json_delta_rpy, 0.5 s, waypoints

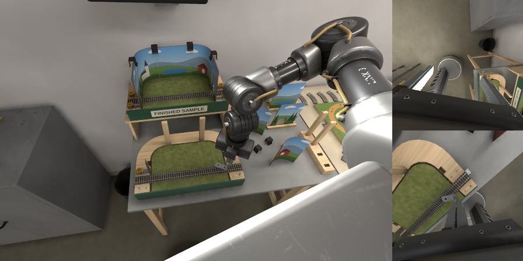R 378 -272 173, 0 0 -100, -72 -69 1, 1. L 330 400 498, 0 0 -100, 82 -57 0, 110. Base. Head -23 52. Camera 120 -30 767, 57 -24 -79, -39 -92 0

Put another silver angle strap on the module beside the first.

{"right": {"position": {"x": 40.3, "y": 189.9, "z": -2.0}, "rotation": {"roll": 0.3, "pitch": -0.1, "yaw": 19.9}, "grip": 0.00}, "left": {"position": {"x": -0.4, "y": 0.2, "z": -0.1}, "rotation": {"roll": -0.1, "pitch": 0.0, "yaw": 0.0}}, "base": {"forward": 0.1, "left": 0.0, "turn_left": 0.0}, "head": {"pan": 0.1, "tilt": 0.0}}
